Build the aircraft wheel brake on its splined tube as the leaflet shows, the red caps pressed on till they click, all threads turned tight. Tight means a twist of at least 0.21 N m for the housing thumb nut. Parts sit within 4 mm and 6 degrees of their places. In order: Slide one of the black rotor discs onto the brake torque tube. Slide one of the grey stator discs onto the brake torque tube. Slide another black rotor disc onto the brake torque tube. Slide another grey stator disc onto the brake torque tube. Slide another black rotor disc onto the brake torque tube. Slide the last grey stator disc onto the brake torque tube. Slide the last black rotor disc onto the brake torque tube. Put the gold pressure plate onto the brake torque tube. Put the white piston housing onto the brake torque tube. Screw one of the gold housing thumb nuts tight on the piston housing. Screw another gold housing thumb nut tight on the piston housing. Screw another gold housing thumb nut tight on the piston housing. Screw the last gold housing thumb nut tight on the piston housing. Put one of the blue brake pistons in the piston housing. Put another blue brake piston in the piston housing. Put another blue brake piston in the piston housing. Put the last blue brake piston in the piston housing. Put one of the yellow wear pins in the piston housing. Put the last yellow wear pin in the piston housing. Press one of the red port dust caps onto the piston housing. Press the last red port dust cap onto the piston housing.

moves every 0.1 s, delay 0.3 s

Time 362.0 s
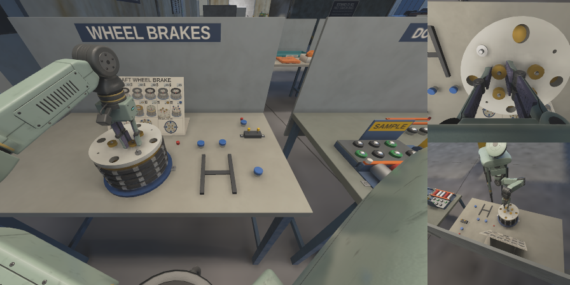C540 R430583351500600500400500500028e408550268 E466540

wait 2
R500500500500476500510
R500501500500453500507
R500501500500446500500
R500500500500444500500
R500500500500444500500
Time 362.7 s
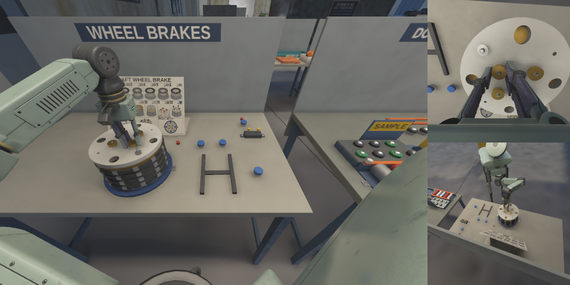C540 R430583351500600500401500486029e409548268 E466540

R500500501500445500500e504489496
R500500501500445500500e502494498
R499499500500444500500e502495498
R499500500500443500500e500499499
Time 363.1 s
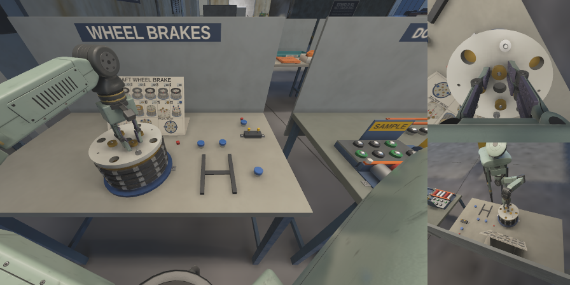C540 R430583351500600499443500418035e411542266 E466540

R499500500500444500500e500499499
R499500500500445501500e499502500
R499500500500444501500e500500500
R500501500500445500500e499501500
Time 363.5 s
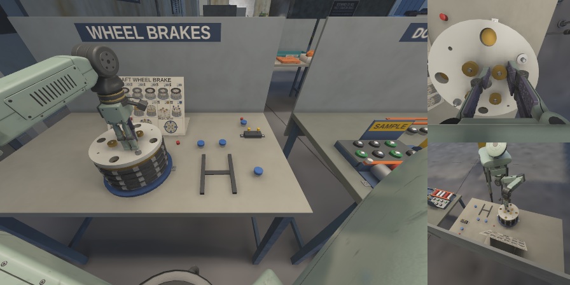C540 R430583352500600500523499403035e412540265 E466540

R500500500500444500500e500499499
R500500499500444500500e499502500
R500500499500444500500e500500499
R500500499500445500500e499501500
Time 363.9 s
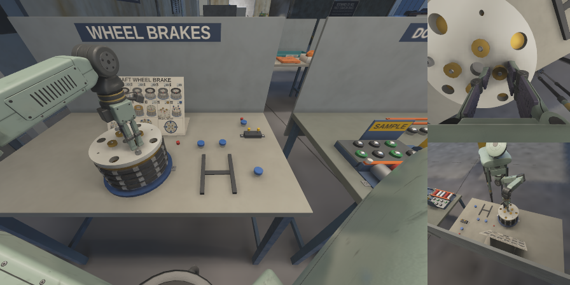C540 R430583352500600500587500451035e412540265 E466540

R500500500500445500500e500499499
R500500500500446500500e499501500
R500500499500444500500e500500500
R500500499500445500500e499501500
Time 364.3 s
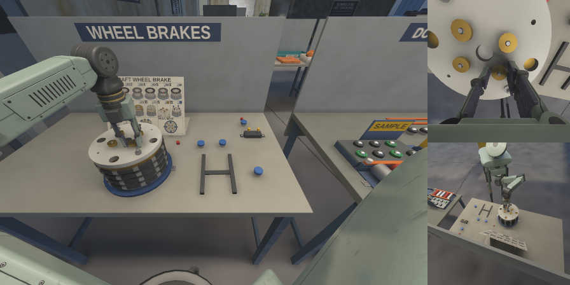C540 R430583351500600500594500533035e411541265 E466540

R500500500500445500500e500499500
R501500500500445500500e500501501
R501500500500452500482
R500500500500490500500
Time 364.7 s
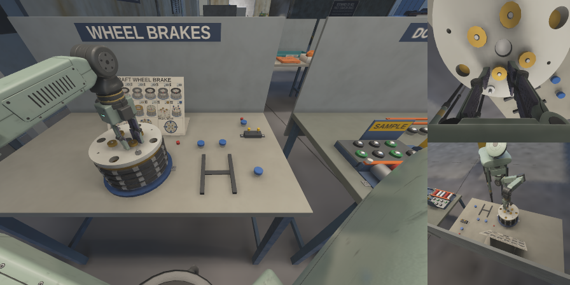C540 R430583351500600500539500592035e411541265 E466540

R499500500500532500500
R500501500500552500500e492519507
R499501500500557500500
R499501501500557500500
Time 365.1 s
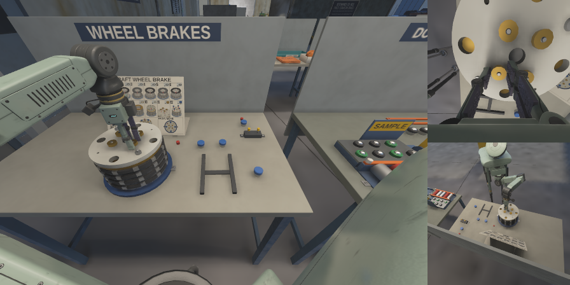C540 R430583351500600500486500599030e411540264 E466540

R499501501500555500500
R499501501500556500500e499504502
R499501501500555500500
R499501501500556500500e500499500
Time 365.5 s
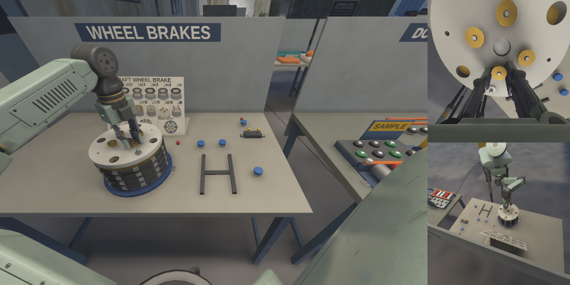C540 R430583351500600500561500579027e409548267 E466540

R499501501500555500500e501497499
R500501501500556500500
R500501501500555499500e500500500
R500501501500556499500
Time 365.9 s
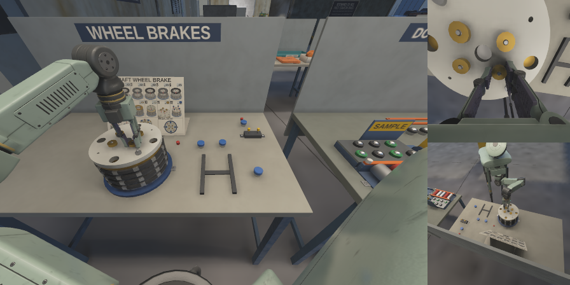C540 R430583351500600499600500507027e408549268 E466540

R500501501500556499500e500499500
R500501501500556500500e501497499
R501500501500555500500e500500500
R501500501500557500500e500498499
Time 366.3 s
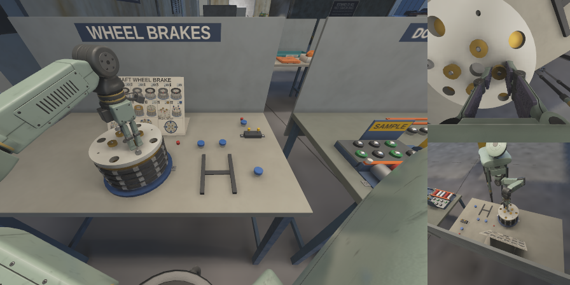C540 R430583351500600499573500431027e408550269 E466540

R501500500500557499500
R501500500500556499500e499501500
R501501500500556499500e500498498
R501501500500555500500e500500500
